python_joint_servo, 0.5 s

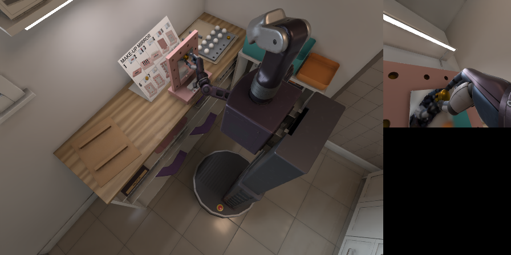R joints 0 16 -16 92 66 49 -11, 527 -222 1030, 100 5 0, 3 -67 74, 12, tips 12 23 104, 13 57 105, 5 37 54, -8 35 49, -18 35 44. Torso joints 780. Base. Camera -18 352 1817, 30 -31 -90, -77 -64 -4
arm.servo_j([-0.002, 0.277, -0.284, 1.608, 1.157, 0.847, -0.198])
arm.gripper.move(0.012)
arm.move_thumb(0.012, 0.023, 0.104)
arm.move_index(0.013, 0.057, 0.105)
arm.move_middle(0.005, 0.037, 0.054)
arm.move_ring(-0.008, 0.035, 0.049)
arm.move_little(-0.018, 0.035, 0.044)
torso.move(0.780)
base.move(0.000, 0.000, 0.000)

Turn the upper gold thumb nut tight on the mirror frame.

arm.servo_j([-0.008, 0.251, -0.267, 1.623, 1.189, 0.837, -0.202])
arm.gripper.move(0.017)
arm.move_thumb(0.014, 0.019, 0.104)
arm.move_index(0.013, 0.059, 0.105)
arm.move_ring(-0.008, 0.034, 0.049)
arm.move_little(-0.018, 0.034, 0.045)
